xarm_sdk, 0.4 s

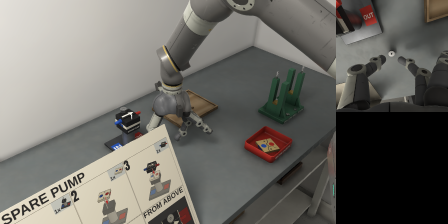R 584 -217 66, 1 0 -100, -76 -64 0, 31, tips 0 -29 176, 30 123 158, 0 26 178, -30 124 157. Base. Camera 346 670 803, 22 -79 -57, -96 -29 3
arm.set_servo_cartesian([584.2, -217.0, 65.8, -179.8, -0.3, -49.9])
arm.set_gripper_position(176)
arm.move_thumb(0.0, -28.6, 175.7)
arm.move_index(30.3, 123.3, 158.3)
arm.move_middle(0.0, 26.2, 177.8)
arm.move_ring(-30.3, 124.3, 157.4)
base.move(0.0, 0.0, 0.0)

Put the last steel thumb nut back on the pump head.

arm.set_servo_cartesian([583.8, -217.1, 40.6, -179.8, -0.3, -50.0])
arm.set_gripper_position(171)
arm.move_thumb(0.0, -28.2, 175.6)
arm.move_index(30.3, 125.0, 157.0)
arm.move_middle(0.0, 25.2, 177.8)
arm.move_ring(-30.3, 123.9, 157.7)
base.move(0.1, 0.0, 0.0)
